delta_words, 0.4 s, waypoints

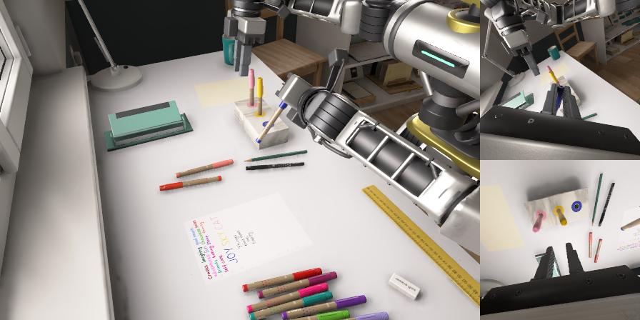R -8 364 771, -13 98 -12, 38 -7 -92, 24. L 99 349 626, -16 30 94, 80 59 -5, 12. Base. Camera 536, -2 64 77, 100 3 0

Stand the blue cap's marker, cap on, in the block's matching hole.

R left 5 down 1 away 18 tipaway 3 cw 1 tipleft 3 L left 27 up 6 away 61 tipaway 17 ccw 7 tipright 23 close 12 B500500500
